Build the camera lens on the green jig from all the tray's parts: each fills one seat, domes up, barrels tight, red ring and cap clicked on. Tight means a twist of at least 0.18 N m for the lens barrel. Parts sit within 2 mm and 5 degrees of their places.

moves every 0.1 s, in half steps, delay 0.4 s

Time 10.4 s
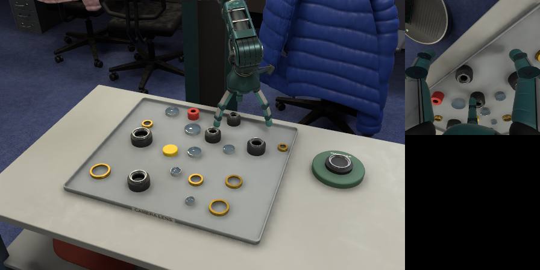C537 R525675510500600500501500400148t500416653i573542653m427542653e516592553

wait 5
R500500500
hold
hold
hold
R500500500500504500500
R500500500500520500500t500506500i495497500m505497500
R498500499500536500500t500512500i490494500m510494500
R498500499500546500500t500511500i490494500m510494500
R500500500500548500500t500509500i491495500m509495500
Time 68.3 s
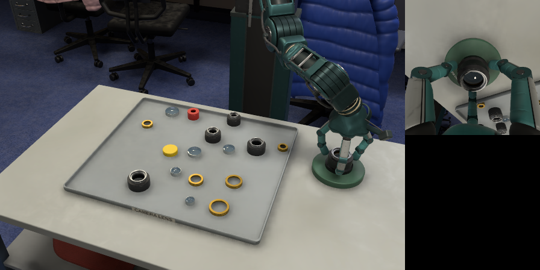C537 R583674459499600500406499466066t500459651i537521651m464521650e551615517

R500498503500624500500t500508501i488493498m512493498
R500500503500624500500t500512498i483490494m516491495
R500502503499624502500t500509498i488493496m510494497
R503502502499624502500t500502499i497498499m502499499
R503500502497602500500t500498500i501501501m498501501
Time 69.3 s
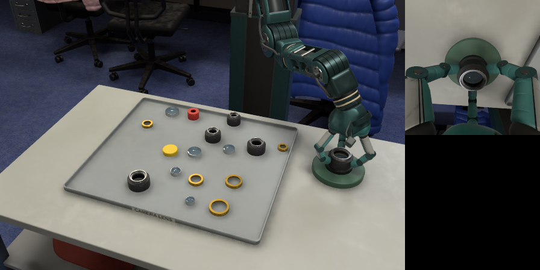C537 R583674458500600501429500570055t500464644i532519644m469518644e551628533

R500498497501376498500t500502498i497498495m502499495
R500498500500382500500t500505491
R500498500501396498500t500506491m503498493
R500498500501468498500t500503494i497498493m503498493
R501498498500552500500t500503496i496498494m499500500
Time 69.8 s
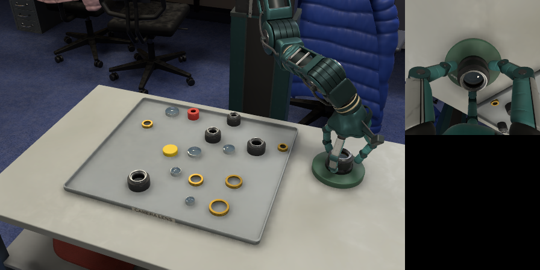C537 R583674459500600500400500508067t500458651i537521650m464521650e550620522

R499502502500604500500
R500498503500622500500t500502503i497498501m506496499
R499500504500626500500t500506503i491495500m515491494
R501500506500626500500t500510499i487492497m516491492
R502502504499626502500t500504498i494497498m505497498
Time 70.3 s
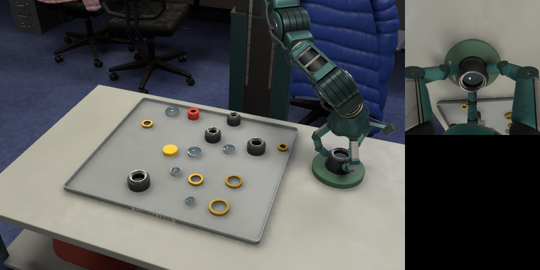C537 R583674458500600500413500451057t500464641i531518641m467519642e552611514

R502502504499622502500t500499497i500500498m497502501
R502500504497590500500t500499498i501501500m496502503
R502500504498542499500t500498501i502501502m496502504
Rt500498504i501501504m496502505
R500500500499500502500t500496506i502501505m496502506
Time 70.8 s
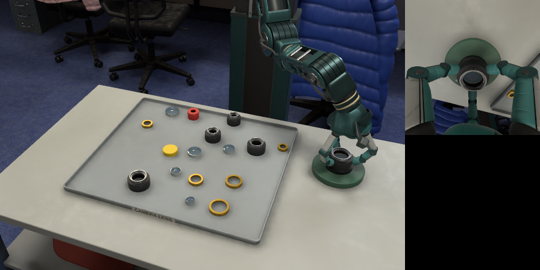C537 R583674458500600501417499556054t500466644i531518642m469518643e550626530

R500502500t500495508i505503510m497502505
R500502500499468502500t500497505i504502507m499501503
R499500502502420501500t500497503i501501504
R497498498500388500500
R498498496500378497500
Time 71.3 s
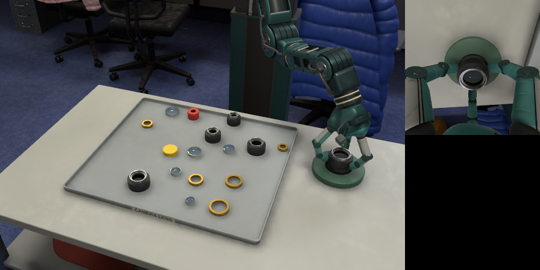C537 R583674459501600500446500584065t500461646i535520645m463521649e552629534

R498500496501376498500
R498500496501376498500t500500499i499500499m501499499
R500498497501378498500t500505493i495497491m505497493
R500498497501382498500i491495486
R502498501501426498500t500505493i496498493m504498493
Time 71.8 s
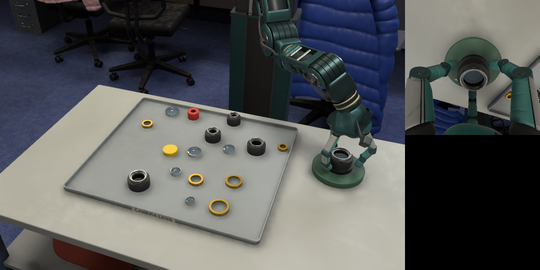C537 R583674459499600500405499530071t500456652i538522652m462522652e550625527

R502498501500512500500t500505493i497498494m504498493
R500500503500584500500i501501502m500500501
R500500503500616500500m500500502
R500498503500624500500t500501503i495497499m505497499
R500500503500624500500t500503504i488493494m511493494
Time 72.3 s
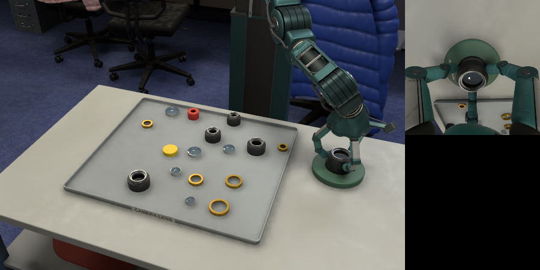C537 R583674458500600500422500437058t500462645i531518641m467519645e553607511

R500502503498624499500t500504501i491495496m508496496
R502500504499624502500t500501497i499499500m500500501
R503500502499596502500t500499497i502501502m496502503
R503500502497506500500t500500499i503502504m496502505
R500500503497422500500t500498503i503502505m496502505
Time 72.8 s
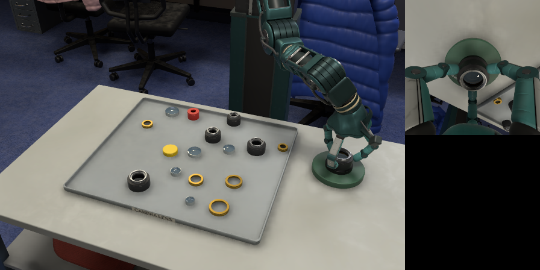C537 R583674459500600501403499525055t500464643i532518642m469518643e550623526

R497500498499382502500t500497505i502501505m497502505
R497500495500376500500t500495508i503502507m497502505
R498500496501376498500i502501505m498501503
R500500497501376498500t500502500i495497494m504498494
R501498498501380498500t500507491i495497493m505497493
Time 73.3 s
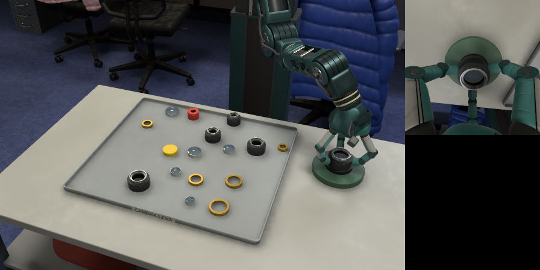C537 R583674459500600500418500558063t500463643i536521646m465520647e550627531

R501496498501400498500t500504493i496498493m504498493
R500498500500478500500t500503493i496498493m504498493
R498500499500560500500i496498494m499500500
R500500503500608500500
R500498503500620500500t500502503i496498500m505497499
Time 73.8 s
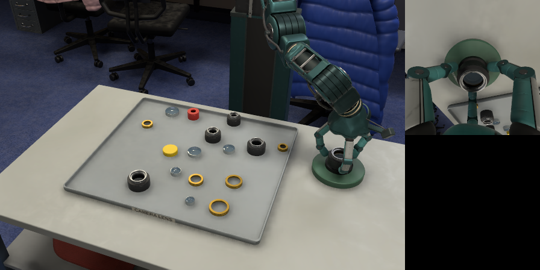C537 R583674458500600500412500453060t500462646i533519646m466519646e552612514

R501500506500624500500t500505503i492495499m512493495
R501500506500626500500t500506502i489494498m513493495
R502500504500626500500t500502498i495497498m503498499
R502500504497618500500t500499497i500500499m497502502
R502500504497544500500t500499498i501501500m496502503
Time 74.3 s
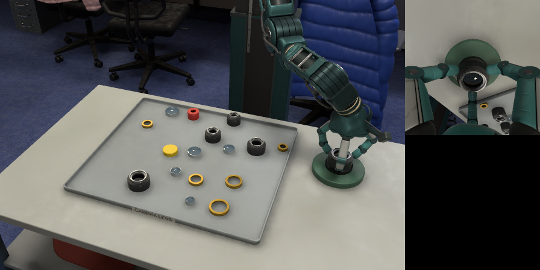C537 R583674458499600500400499494057t500464641i532518640m467519644e550619521

R503500502497450500500t500498501i502501502m495503504
R500500500499392502500t500499503i501501504m496502505
R500502497500376500500t500498505i503502507m495503506
R498500496501374498500t500495507i505503510m498501504
R498498496501376498500t500499503i499499503m503498497
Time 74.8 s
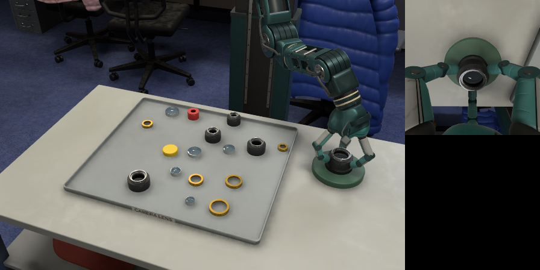C537 R583674459500600500434500575059t500463642i534519641m467519645e551628533

R500498497500380500500t500506494i494496494m505497494
R500498497500384500500t500507490i494497493m505497493
R500498500501442498500t500504493i496498493m504498493
R500498500501530498500t500500499i497498493m504498493
R497502500500594500500t500500505i496498500m504498500
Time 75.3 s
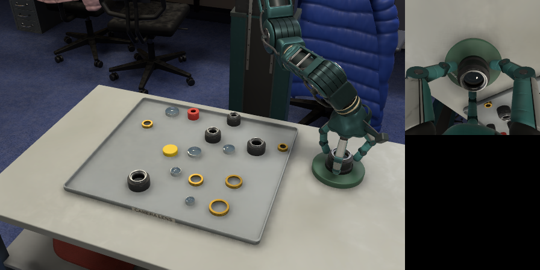C537 R583674459500600500402500481070t500458649i539522651m463521650e550618519

R499498502500618500500t500505503i493496500m509495500
R502498504500624500500t500511499i488493499m513492499
R503502505500626500500
R503502505500624500500t500506498i494496498m506496498
R503502505500624500500t500499500i500500499m500500499
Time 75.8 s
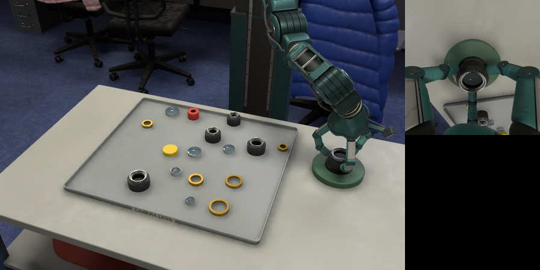C537 R583674458500600500407500464056t500463643i531518641m467519641e551614516

R505502504499580502500t500498501i501501501m498501501
R505502504499486502500t500498502i501501502m498501502
R500502503499410502500t500499503i501501504m497502504
R498502499498380499500t500498504i501500505m497502505
R499500494498374499500t500496505i502501507m496502506
